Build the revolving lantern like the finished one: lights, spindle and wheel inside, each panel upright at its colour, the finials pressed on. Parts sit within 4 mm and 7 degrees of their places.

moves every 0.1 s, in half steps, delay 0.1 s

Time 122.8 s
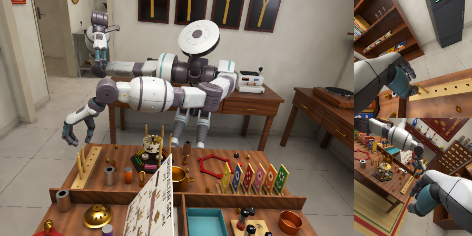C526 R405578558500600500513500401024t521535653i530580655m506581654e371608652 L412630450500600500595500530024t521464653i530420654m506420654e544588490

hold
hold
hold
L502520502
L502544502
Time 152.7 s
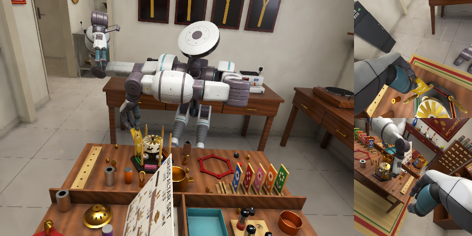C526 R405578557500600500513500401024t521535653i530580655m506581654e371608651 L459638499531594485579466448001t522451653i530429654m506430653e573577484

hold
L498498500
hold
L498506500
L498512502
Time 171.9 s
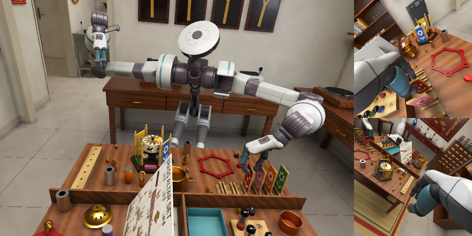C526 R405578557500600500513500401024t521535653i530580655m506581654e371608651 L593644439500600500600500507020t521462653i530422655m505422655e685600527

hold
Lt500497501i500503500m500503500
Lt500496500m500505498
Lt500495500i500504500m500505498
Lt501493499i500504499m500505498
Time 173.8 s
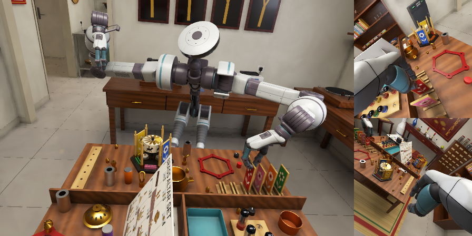C526 R405578557500600500513500401024t521535653i530580655m506581654e371609651 L592633440500600500599500510001t522452653i530430654m506431653e685596526

L448388532500470500500
L425398543500464500500
L409418554500462500500
Re500498500 L400434561500460500500e483462485
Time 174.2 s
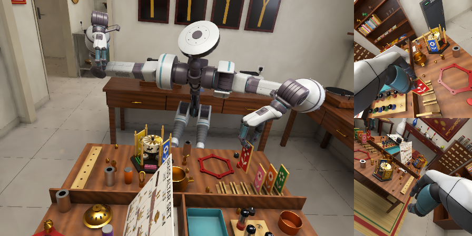C526 R405578558500600500513500401024t521535653i530580655m506581654e371608651 L580611447500600500595500531001t522452653i531430654m506431653e684588525

L392448565500456502500e477458480
L388460568500454502500e466458470
L384470570500452502500e453454461
L382478570500450500500e437446450
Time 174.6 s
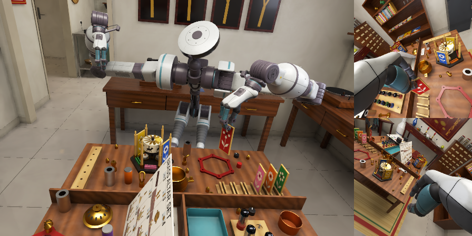C526 R405578558500600500513500401024t521535653i530580655m506581654e371608652 L558601459500600500581500559001t522452653i531430654m506431653e677579519

L382482570500450500500e424440445
L382480570498450502500e404428442
L385484572500450502500e390426441
L383482572500452500500e368420441
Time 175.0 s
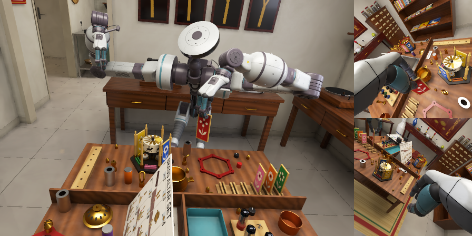C526 R405578557500600500513500401024t521535653i530580655m506581654e371608651 L534597473500600499555501583001t522452653i531430654m506431653e658565507

L382482570500454500500e354418448
L380482570500456500500e341412461
L382482570500458500500e336416473
L384484570500462500500e333424485
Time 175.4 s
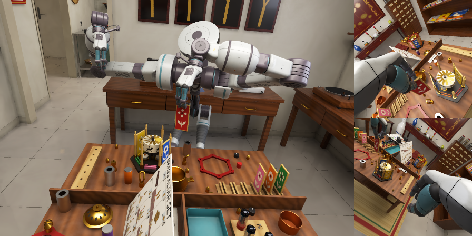C526 R405578557500600500513500401024t521535653i530580655m506581654e371608652 L509594487499600500526500597001t521452653i531430654m506431653e627548497

L388488568500468500500e337436497
L402498559500474500500e358454503
L421514547500480500500e386474504
L452530529500488500500e426494499
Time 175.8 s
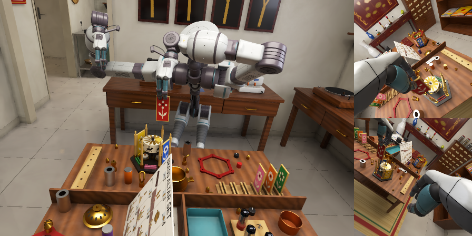C526 R405579558500600500513500401024t521535653i530580655m506581654e371608651 L487592500500600500504500600001t521452653i531430654m506431653e598538497

L479538513500494500500e462504497
L496526502e488510495
L500510500
hold
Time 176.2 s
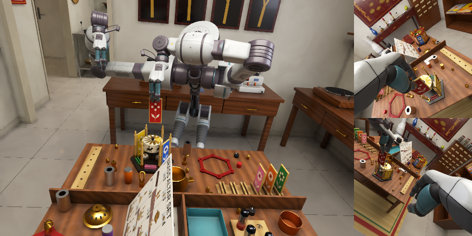C526 R405579557500600500513500401024t521535653i530580655m506581654e371608652 L482598502500600500500500600001t521452653i531430654m506431653e593539496

hold
hold
hold
hold
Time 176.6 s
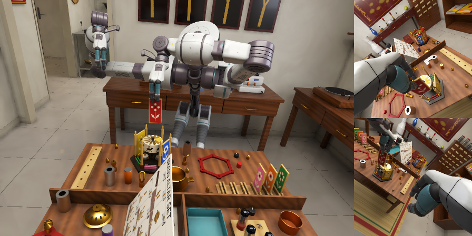C526 R405578558500600500513500401024t521535653i530580655m506581654e371608652 L482598502500600500500500600001t521452653i531430654m506431653e593539496

L502506500498502502500
L504518502496504504500
L505550508492504505500
L501578514488502503500e481520489
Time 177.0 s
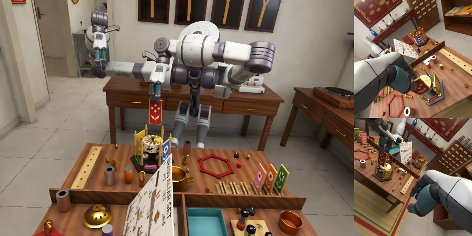C526 R405578558500600500513500401024t521535653i530580655m506581654e371608652 L483602503498600497502503600001t521452653i531430654m506431653e594542495

L500592524482500501500e458514495
L498588530476500500500e444508498
L500586536472500500500e430508501
L501586538472500500500e416510504
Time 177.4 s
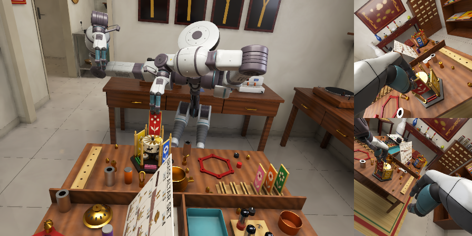C526 R405578558500600500513500401024t521535653i530580655m506581654e371608652 L482620507497598481502519598001t521452653i531430654m506431653e584544493

L502582534474500500500e412516506
L500576528476500502500e414518508
L499558518484500501500
L499540510492500501500
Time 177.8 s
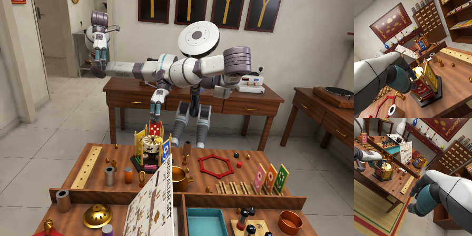C526 R405579557500600500513500401024t521535653i530580655m506581654e371608652 L482636513497594465502535594001t521452653i531430654m506431653e567547494

L500518504
L502508502
hold
hold
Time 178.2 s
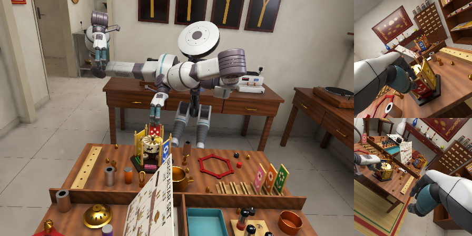C526 R405578558500600500513500401024t521535653i530580655m506581654e371608652 L482638513497593464502536593001t521452653i531430654m506431653e565549494

hold
L500506500498500498500
L500510502
L498510506
L498504506502500500500
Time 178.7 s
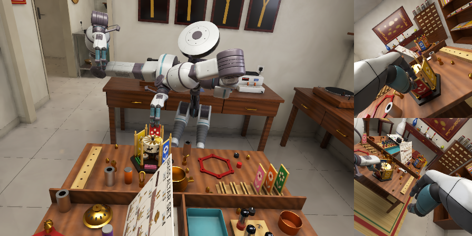C526 R405578558500600500513500401024t521535653i530580655m506581654e371608652 L482639514498593464502536593001t520452653i531430654m506431653e564550494

L500500494510500499500
L500498476520500499500
L501498460528500500500e579514477
L501502454532500500500e583520476
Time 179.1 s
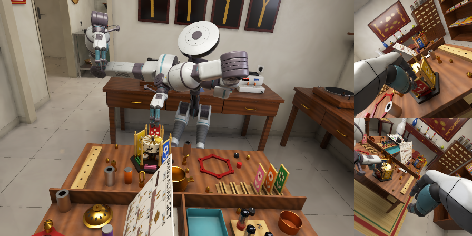C526 R405578558500600500513500401024t521535653i530580655m506581654e371608652 L482639511498597475502525597001t520452653i531430654m506431652e572552491

L499506454532500500500e579526477
L499508458530500500500e565530482
L500508468522500501500
L499508480514500501500
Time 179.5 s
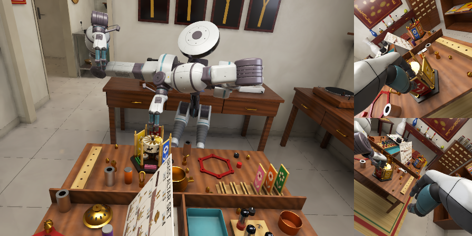C526 R405579557500600500513500401024t521535653i530580655m506581654e371608652 L482640503498600494502506600001t520452653i531430654m506431652e585557488

L499506492
L500506498502500500500
hold
hold
hold
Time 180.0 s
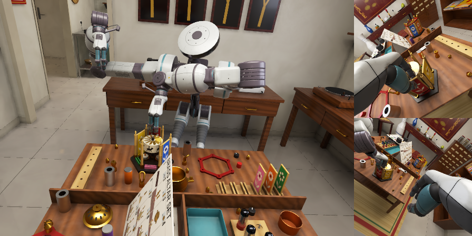C526 R405578558500600500513500401024t521535653i530580655m506581654e371608652 L482640502498600498502503600001t520452653i531430654m506431652e587558487

L502498498
L502492498
L502486500500500500500
L500484504498502500500
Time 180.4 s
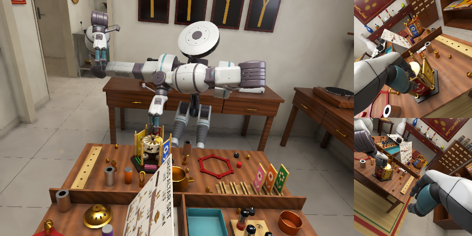C526 R405578557500600500513500401024t521535653i530580655m506581654e371608652 L483639502498600498502502600001t520452653i531430654m506431652e587557488

L497486520490506501500
L494492536480510501500
L495500542474508502500e449472515
L499504540472504502500e439474518
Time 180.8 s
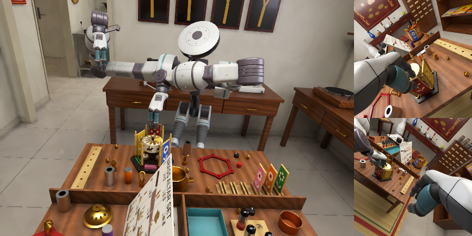C526 R405578557500600500513500401024t521535653i530580655m506581654e371608652 L482637507497599486507514599001t520452653i531430654m506431652e582553489

L500508534474500502500e433476521
L502510532476500500500
L501506520484500499500
hold
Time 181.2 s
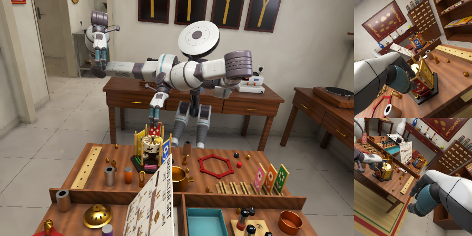C526 R405578558500600500513500401024t521535653i530580655m506581654e371608652 L482638513497595470508530595001t520452653i531430654m506431652e570549493

hold
hold
hold
hold
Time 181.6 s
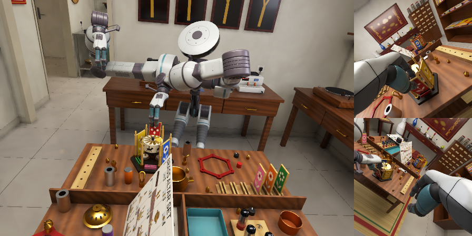C526 R405578558500600500513500401024t521535653i530580655m506581654e371608652 L482638513497595470507530595001t520452653i531430654m506431652e570549493

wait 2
L500508498496496498500
L498514496492492495500
L496512498
hold
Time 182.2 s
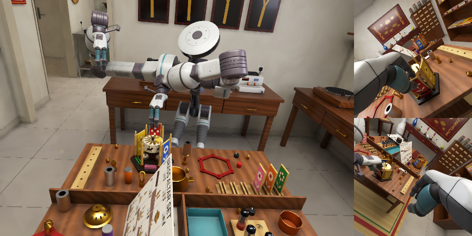C526 R405578557500600500513500401024t521535653i530580655m506581654e371608652 L481640512500594467505533594001t520452653i531430654m506431652e565550493

L502500500
hold
hold
hold
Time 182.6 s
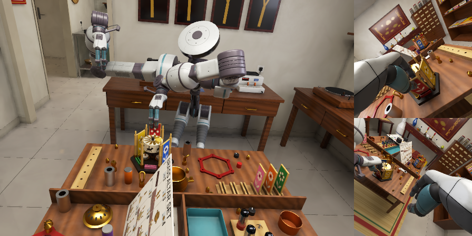C526 R405578557500600500513500401024t521535653i530580655m506581654e371608652 L482640512500594466505533594001t520452653i531430654m506431652e565550493

hold
L500500500498498500500
L500502498
L500508498
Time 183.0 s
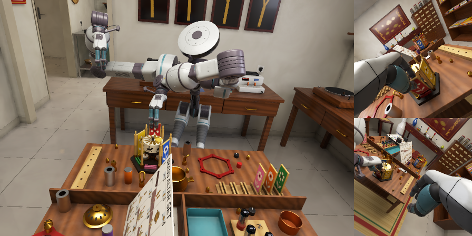C526 R405578558500600500513500401024t521535653i530580655m506581654e371608652 L482640512500594466504534594001t520452653i531430654m506431652e564550494

L500514500
L500512506
L500506506502500502500
L500500494510500501500
